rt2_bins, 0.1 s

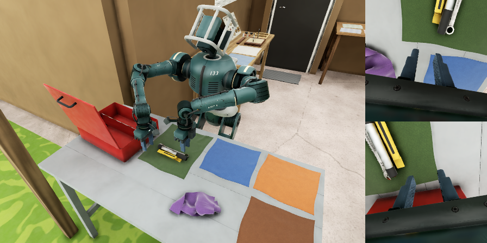R 569 -62 106, 0 0 -100, 100 1 0, 40. L 511 121 143, 0 -1 -100, -100 -1 0, 28. Base. Camera 1110 515 833, -66 -45 -60, -55 84 -2

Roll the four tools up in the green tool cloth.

0 128 128 120 128 128 129 167 136 122 114 128 128 129 191 128 128 128
